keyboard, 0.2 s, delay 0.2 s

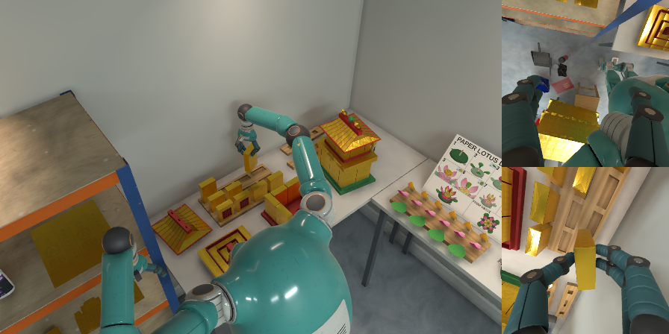R -84 1330 1423, -2 100 2, -88 -3 47, 25, tips 0 -22 145, 12 20 146, -12 20 146. L -366 1068 594, 0 100 0, 73 0 68, 126, tips 0 75 145, 12 -74 147, -12 -74 147. Base. Camera 2268, -4 71 71, 100 5 0

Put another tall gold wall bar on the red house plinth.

R> d35 r12 s9 q8 x15
